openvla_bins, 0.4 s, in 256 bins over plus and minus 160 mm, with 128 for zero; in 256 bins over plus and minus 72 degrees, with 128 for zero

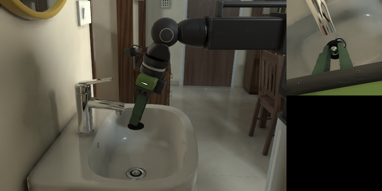R -21 66 773, -30 87 38, 25 -31 92, 19. Camera 1340, 0 -94 -33

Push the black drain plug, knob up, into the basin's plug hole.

128 128 130 129 128 128 0
